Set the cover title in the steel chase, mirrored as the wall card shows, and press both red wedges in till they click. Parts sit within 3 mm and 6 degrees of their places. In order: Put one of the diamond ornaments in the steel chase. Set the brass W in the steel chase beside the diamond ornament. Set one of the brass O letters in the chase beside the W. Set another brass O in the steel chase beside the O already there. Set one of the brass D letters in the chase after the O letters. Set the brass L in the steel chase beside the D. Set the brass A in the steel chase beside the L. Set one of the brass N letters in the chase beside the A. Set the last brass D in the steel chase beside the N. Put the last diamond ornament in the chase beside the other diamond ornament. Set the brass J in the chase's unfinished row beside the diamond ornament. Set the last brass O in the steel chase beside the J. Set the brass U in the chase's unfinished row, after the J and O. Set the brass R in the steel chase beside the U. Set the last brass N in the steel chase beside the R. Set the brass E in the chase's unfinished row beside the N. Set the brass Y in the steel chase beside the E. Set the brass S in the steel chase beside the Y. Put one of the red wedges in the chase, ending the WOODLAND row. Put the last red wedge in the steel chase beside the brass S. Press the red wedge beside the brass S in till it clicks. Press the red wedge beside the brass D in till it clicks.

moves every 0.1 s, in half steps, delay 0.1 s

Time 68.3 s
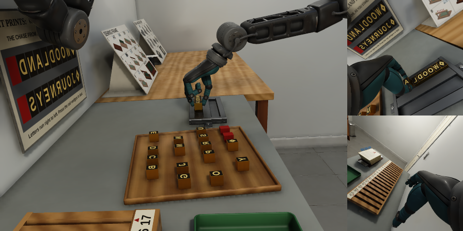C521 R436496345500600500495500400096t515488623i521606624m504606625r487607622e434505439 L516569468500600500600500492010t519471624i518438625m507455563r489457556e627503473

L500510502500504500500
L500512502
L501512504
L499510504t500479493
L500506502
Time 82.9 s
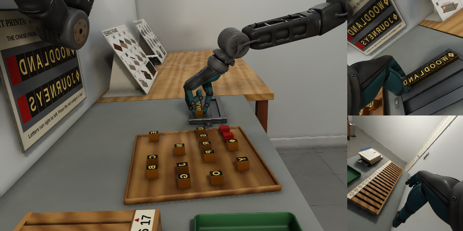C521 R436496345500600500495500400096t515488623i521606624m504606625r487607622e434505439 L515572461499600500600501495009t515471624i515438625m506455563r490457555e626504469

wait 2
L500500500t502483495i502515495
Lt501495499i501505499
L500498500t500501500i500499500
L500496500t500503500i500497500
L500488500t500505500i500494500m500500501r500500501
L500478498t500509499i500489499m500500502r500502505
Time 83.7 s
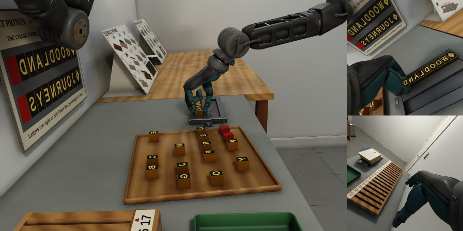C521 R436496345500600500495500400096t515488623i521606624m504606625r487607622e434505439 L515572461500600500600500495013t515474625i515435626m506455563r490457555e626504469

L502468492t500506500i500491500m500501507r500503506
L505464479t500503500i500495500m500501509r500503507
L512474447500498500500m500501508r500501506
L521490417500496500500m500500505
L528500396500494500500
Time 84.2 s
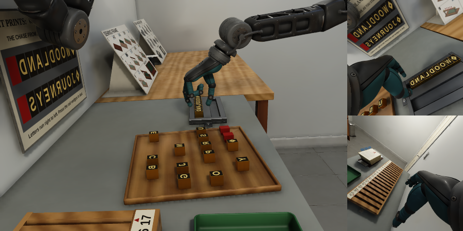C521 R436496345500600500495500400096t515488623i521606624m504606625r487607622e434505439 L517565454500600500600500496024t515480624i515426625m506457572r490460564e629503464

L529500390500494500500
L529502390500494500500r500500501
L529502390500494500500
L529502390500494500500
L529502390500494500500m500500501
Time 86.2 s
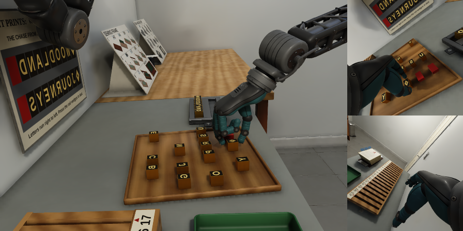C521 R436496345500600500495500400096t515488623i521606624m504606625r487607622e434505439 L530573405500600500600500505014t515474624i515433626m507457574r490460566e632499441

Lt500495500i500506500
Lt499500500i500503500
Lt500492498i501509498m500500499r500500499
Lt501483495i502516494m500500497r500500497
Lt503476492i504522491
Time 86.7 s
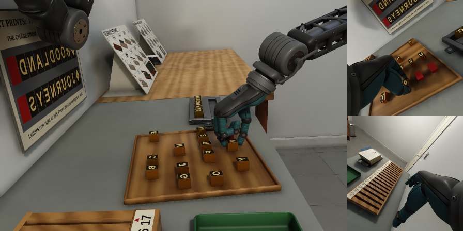C521 R436496345500600500495500400096t515488623i521606624m504606625r487607622e434505439 L530573405500600500600500505010t515472625i515437626m507456574r490460566e632499441

L500498500m500500497r500500497
L500488500t503476492i504522492m500500497r500500497
L500474502m500500497
L499460514m500500497r500500497
L498454534
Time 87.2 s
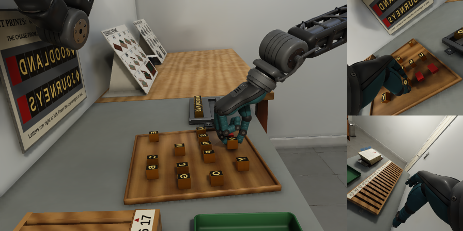C521 R436496345500600500495500400096t515488623i521606624m504606625r487607622e434505439 L530570405500600500600500505009t515470624i517438626m507456569r490460561e633498441

L499468567500502500500m500500497r500499497
L501486595502504500500
L499498613502504500500m500500497r500499498
L499500615500504500500
L497500612500504500500t504476492m500499497r500499498
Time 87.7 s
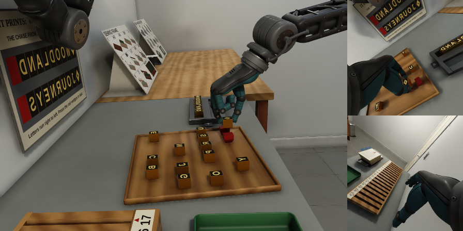C521 R436496345500600500495500400096t515488623i521606624m504606625r487607622e434505439 L530565426500600500600500503009t515470624i517438626m507456565r490459557e638497452

L499500613500504500500
L499500613500504500500
L499500615500504500500
L497500612500506500500
L497498612
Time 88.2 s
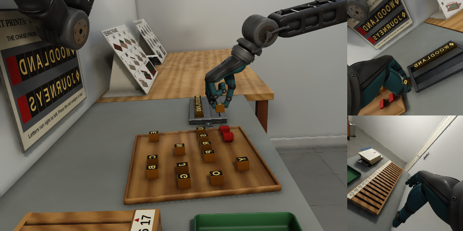C521 R436496345500600500495500400096t515488623i521606624m504606625r487607622e434505439 L530565454500600500600500500009t516470624i517437626m507455563r490458556e640495468

L499500613500504500500
L499500613500504498500
L499500613500504498500
L498500608500504500500
L499506596
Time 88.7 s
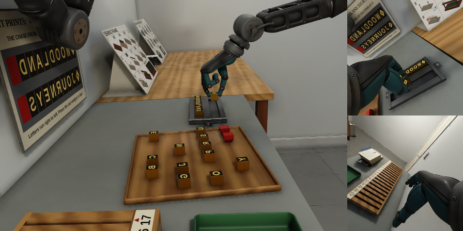C521 R436496345500600500495500400096t515488623i521606624m504606625r487607622e434504439 L529565482500600500600500496009t516470624i517437626m507455563r490458556e639491485

L500512572
L499518539
L501522515
L502516500
hold
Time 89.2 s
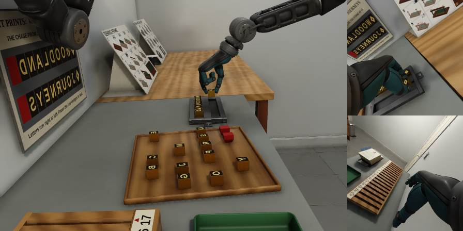C521 R436496345500600500495500400096t515488623i521606624m504606625r487607622e434505439 L529569494500600499600500495009t516470624i517437626m507455563r490458556e638490490

L500500500
Lt504477492i502523491r500499500
hold
L500502502500498500500
L501504504500496500500
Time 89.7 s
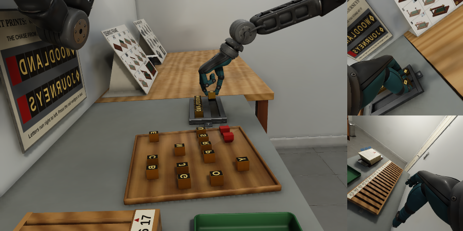C521 R436496345500600500495500400096t515488623i521606624m504606625r487607622e434505439 L529569494500600500600500496009t518470624i515437626m507455563r490457556e638490490

L503508507502494500500
L503510505
L502512502500498500500
L500510502
L499512504
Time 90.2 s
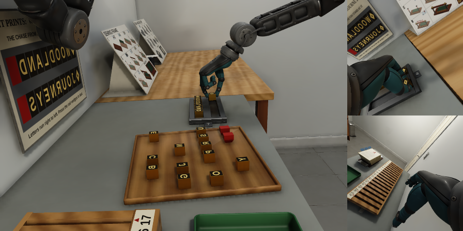C521 R436496345500600500495500400096t515488623i521606624m504606625r487607622e434504439 L529571495500600500600500499009t518470624i515438626m507455563r490457556e637489492

L499514504
L500498500
hold
hold
hold
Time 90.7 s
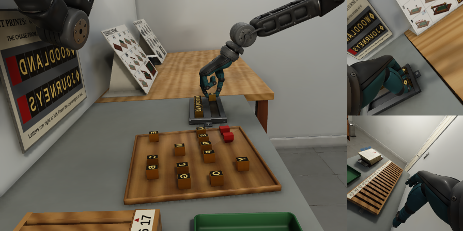C521 R436496345500600500495500400096t515488623i521606624m504606625r487607622e434505439 L529571495500600500600500499009t516471624i515438625m507455563r490457556e637489492

hold
hold
L500492502500502500500
L500484502500504500500t502476491
L498484498500504500500
L498490491500504500500
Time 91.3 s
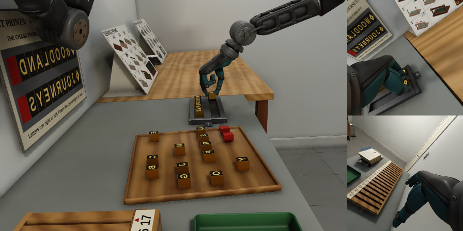C521 R436496345500600500495500400096t515488623i521606624m504606625r487607622e434504439 L529569495500600500600500497009t517470624i515438626m507455563r490457556e638489491

hold
hold
hold
L500500500t501477492
L502504500500502500500
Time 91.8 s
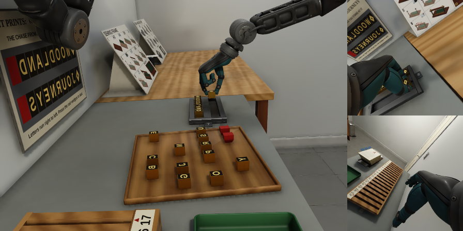C521 R436496345500600500495500400096t515488623i521606624m504606625r487607622e434505439 L529569495500600500600500495009t517470624i515438626m507455563r490457556e638490490

L502508502500506500500
L501510504
L501510504
L501512504
L502512502
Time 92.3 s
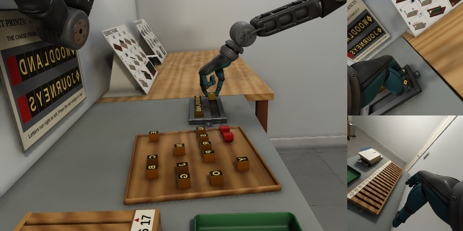C521 R436496345500600500495500400096t515488623i521606624m504606625r487607622e434505439 L530571495500600500600500493009t516470624i515438626m507455563r490457556e638491489

L500510502
L500506502
hold
L500502500
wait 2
Lt500487497i502513496
L500500500t500499500i500501500
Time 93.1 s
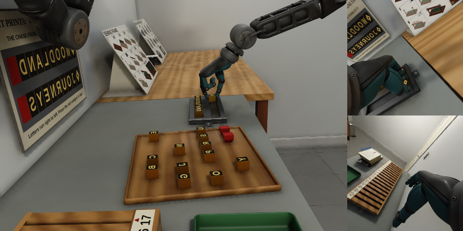C521 R436496345500600500495500400096t515488623i521606624m504606625r487607622e434505439 L529573496500600500600500493009t516470624i515438626m507455563r490457556e637491489

Lt500502500i500498500
L500498500t501503500i500496500
L500490500t500508499i500490499m500500502r500501502
L498478500t500509499i500489499m500501505r500501505
L497468493t499505500i500493500m500500506r500501505
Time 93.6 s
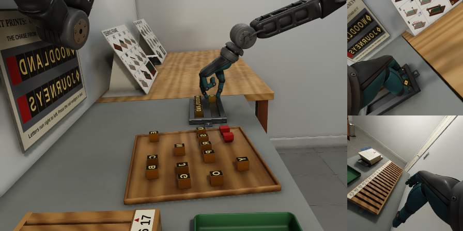C521 R436496345500600500495500400096t515488623i521606624m504606625r487607622e434505439 L529571496500600500600500493019t516477624i515431625m507455564r490458557e638490489

L495464478m500500506r500501505
L488474446m500500506r500501505
L479490413498498500500i500501500m500501505r500501505
L471498391
L470500387500496500500
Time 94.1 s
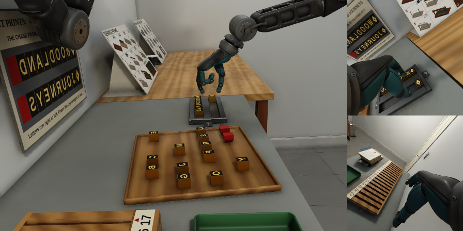C521 R436496345500600500495500400096t515488623i521606624m504606625r487607622e434505439 L526566483500600500600500494024t515480625i515426625m507456573r490459565e637494482

L470500387
L470502387500494500500
L470500387
L470500387500494500500
L471500385
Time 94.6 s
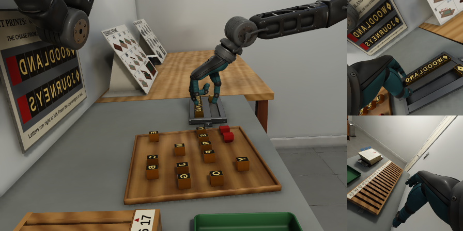C521 R436496345500600500495500400096t515488623i521606624m504606625r487607622e434505439 L519565455500600500600500497024t515480625i515427625m507457574r490459566e629503467

L470500387500496500500
L472500387500496500500
L470500387500494500500
L472500387500494500500
L470500387
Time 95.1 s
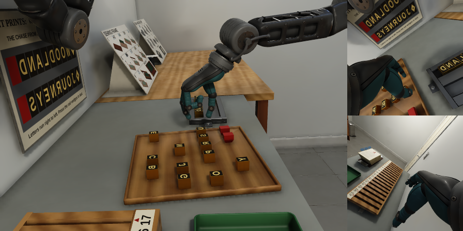C521 R436496345500600500495500400096t515488623i521606624m504606625r487607622e434505439 L512565427500600500600500501024t515480625i515427625m507457574r490459566e620508450

L472500387500496502500
L472500387500494502500
L472500387500494500500
L471502391
L474504400500498500500
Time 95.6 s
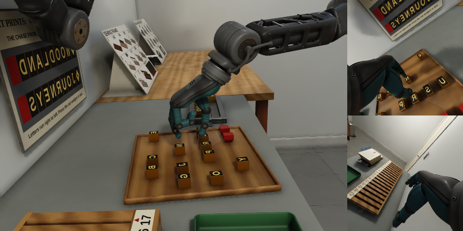C521 R436496345500600500495500400096t515488623i521606624m504606625r487607622e434505439 L505565399500600500600500505024t515480625i515427625m507457574r490459566e608508434

L478506415
L485506439
L490504461
L496504483
hold
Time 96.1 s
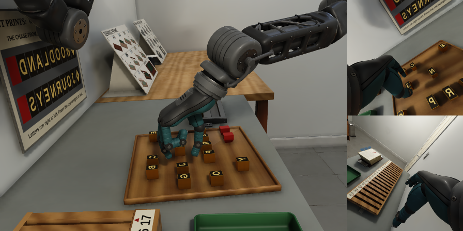C521 R436496345500600500495500400096t515488623i521606624m504606625r487607622e434505439 L500567382500600501600500505024t515480625i515427625m507457574r490459566e601506426

hold
hold
hold
hold
L500516500t500494500i500505500
L500530498
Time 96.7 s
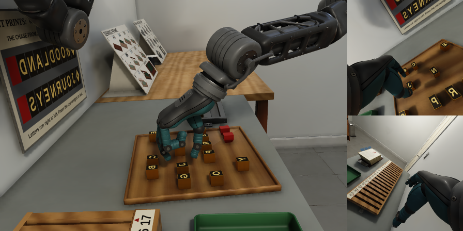C521 R436496345500600500495500400096t515488623i521606624m504606625r487607622e434505439 L500568382500600500600500505022t515479625i515427625m507457574r490459566e600506426

L500534500
L500526500t500495500i500505500m499500501
L500514500t500495500i500505500
Li500505500
Lt499495500i500505500
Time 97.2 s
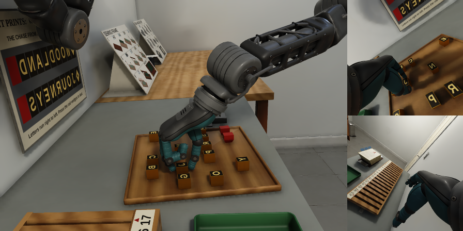C521 R436496345500600500495500400096t515488623i521606624m504606625r487607622e434505439 L500573381500600500600500505011t516472625i515434626m506457574r490459566e599507426

Lt499496499i500504499
Lt501488496i502512496m500500498r500500498
Lt502480493i503520493m500500497r500500497
Lt503477492i504522492
L500498500m500500497r500500497
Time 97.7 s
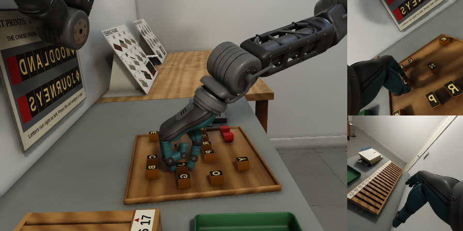C521 R436496345500600500495500400096t515488623i521606624m504606625r487607622e434505439 L500573381500600500600500505008t515470624i516436625m506457572r490459563e599507426

L500488500m500500497r500500497
L502474502m500500497
L505460513m501500497r500500497
L509454533
L518468566500502500500m500500497r500499497
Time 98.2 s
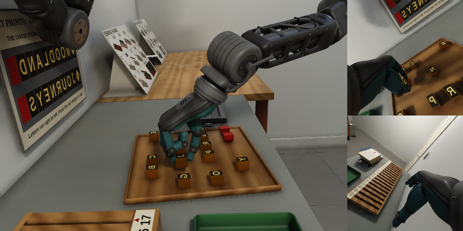C521 R436496345500600500495500400096t515488623i521606624m504606625r487607622e434505439 L501566384500600500600500505008t515469624i518436625m507457568r490459559e602507427

L522486593
L529500609500504500500t504478492m500500497r500499498
L529500609
L529500607500504500500
L529500609m500499499r500499499
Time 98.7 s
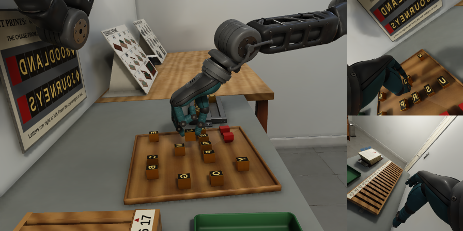C521 R436496345500600500495500400096t515488623i521606624m504606625r487607622e434505439 L508565409500600500600500503008t516469624i518436625m507457564r490458557e615508441

L529500609500504498500
L529500609
L527500609500504500500
L529502609
L529500609500504500500
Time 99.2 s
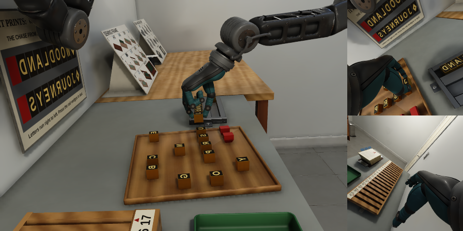C521 R436496345500600500495500400096t515488623i521606624m504606625r487607622e434504439 L515565437500600499600500500008t516469624i518436625m507456563r490457556e625505457

L529500609502504500500t505478492m500499499
L529500609
L529500607500504498500
L529500609
L529500609500504500500
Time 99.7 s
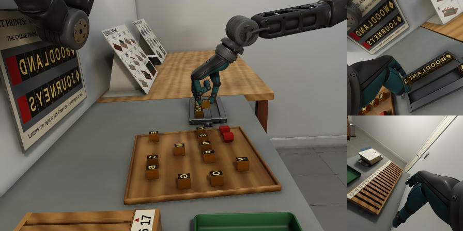C521 R436496345500600500495500400096t515488623i521606624m504606625r487607622e434505439 L522565464500600500600500497009t518469624i518436625m507455562r490457556e634499472

L530500611
L529500607500504500500
L522506591500502500500
L519514570
L510520539
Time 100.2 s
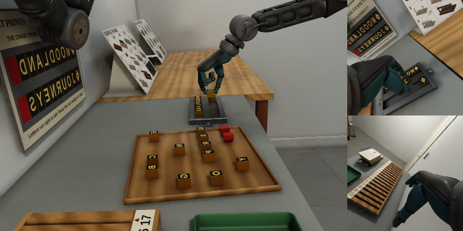C521 R436496345500600500495500400096t515488623i521606624m504606625r487607622e434505439 L528566488500600500600500496009t519469624i518436625m507455562r490457556e639491486

L505520515
L500514500
Lt501479492i501522491
hold
hold
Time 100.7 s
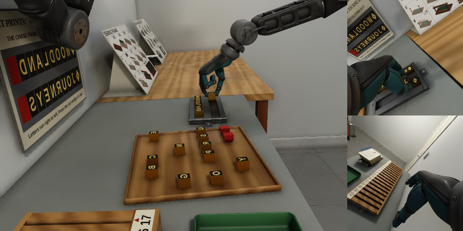C521 R436496345500600500495500400096t515488623i521606624m504606625r487607622e434505439 L529569490500600500600500496009t519469624i515437625m507455562r490457556e638491486

L502502500500502500500
L504506501500504500500
L505510503500506500500
L503510503
L500510502
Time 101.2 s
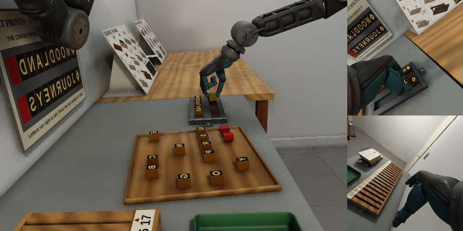C521 R436496345500600500495500400096t515488623i521606624m504606625r487607622e434505439 L530571490500600500600500493009t519469624i515437625m507455562r490457556e638492485

L500512502
L500512502t500479493i504521492
L502510502
hold
L502502500
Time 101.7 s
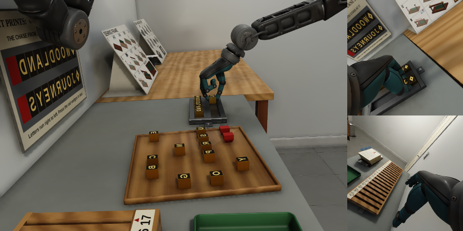C521 R436496345500600500495500400096t515488623i521606624m504606625r487607622e434505439 L529573490500600500600500493009t518470624i516437625m507455562r490457556e638492485

hold
hold
Lt500484495i501515495
L502500500t500495499i500504499
Lt500501500i500499500
L500498500t500504500i501497500
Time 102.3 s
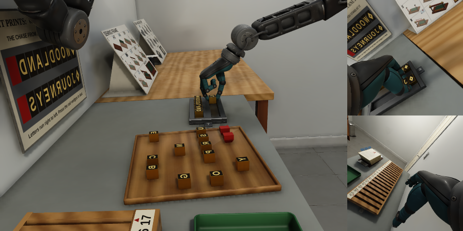C521 R436496345500600500495500400096t515488623i521606624m504606625r487607622e434505439 L530573491500600500600500493010t517471624i515436625m507455562r490457556e638492485

L500488500t500506500i501495500m500500501
L498478498t499509500i500491500m500501505r500502505
L498466491t498507500i499493500m500501506r500501505
L497464479t499504500m500500506r500500506
L494474445t499501500m500500506r500501505
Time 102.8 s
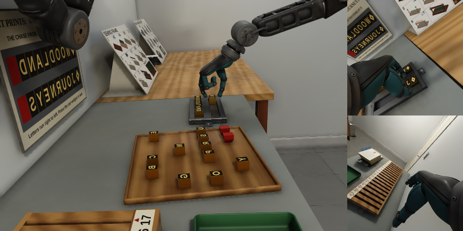C521 R436496345500600500495500400096t515488623i521606624m504606625r487607622e434505439 L529568490500600500600500493023t516480624i516427625m507456567r490459560e639491485

L490490408500498500500m500500505r500501505
L487500384m500501504
L486502382500496500500
L486500382500496500500
L486500382500494500500
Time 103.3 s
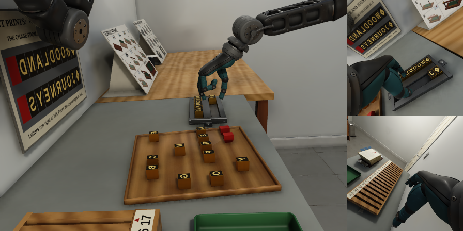C521 R436496345500600500495500400096t515488623i521606624m504606625r487607622e434505439 L527566466500600500600500495024t515480624i515426625m507457574r490459566e637497470

L486500380
L488500382500496500500
L488500380500496500500
L488500382500494500500
L486500380500494500500
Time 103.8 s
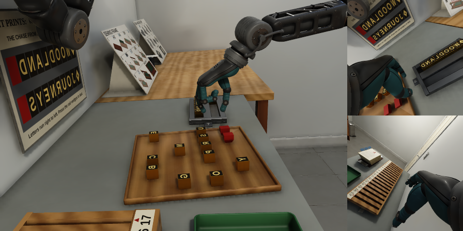C521 R436496345500600500495500400096t515488623i521606624m504606625r487607622e434505439 L524566436500600500600500498024t515480624i515426625m507457574r490459566e633501453

L486500382
L488502382500496500500
L488500382500496500500
L488500382500494500500
L486500382
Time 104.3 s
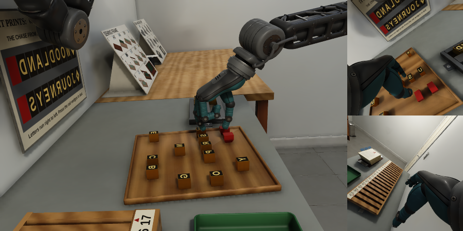C521 R436496345500600500495500400096t515488623i521606624m504606625r487607622e434505439 L520566407500600501600500502024t515480624i515426625m507457574r490459566e625502437

L488500382498496502500
L487500384498496502500
L489504395
L490506409500498500500
L494506437
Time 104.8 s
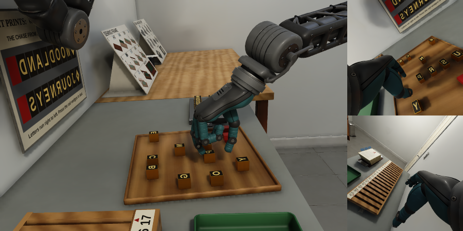C521 R436496345500600500495499400096t515488623i521606624m504606625r487607622e434505439 L517566379500600500600500505024t515480624i515426625m507457574r490459566e615501423

L497506460
L498504483
hold
hold
hold
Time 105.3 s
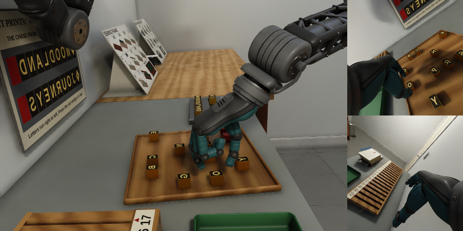C521 R436496345500600500495500400096t515488623i521606624m504606625r487607622e434505439 L516567371500600500600500505024t515480624i515426625m507457574r490459566e612500420

hold
L500516500t500495500i500504500
L500530500
L500534500
L500524500t500496500i500504500
L500514500t500496500
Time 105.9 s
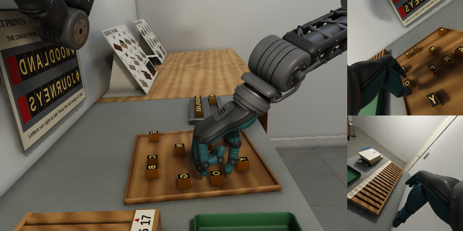C521 R436496345500600500495500400096t515488623i521606624m504606625r487607622e434505439 L516572371500600500600500505017t516476624i515430625m507457574r490459566e610501421

Li500504500
Lt500496500i500504500
Lt500496500i500504500
Lt499496500i500504500
Lt499496499i500503499
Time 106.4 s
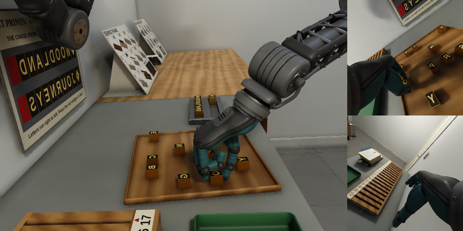C521 R436496345500600500495500400096t515488623i521606624m504606625r487607622e434505439 L516573371500600500600500505011t516471625i515434625m507457574r490459566e610501421

Lt501488496i502512496m500500498r500500498
L500498500t502480493i503519493m500500497r500500497
L500486500t502478492i503521492m500500497
L500472502m500500497r500500497
L501460515t502479493m500500497r500500497
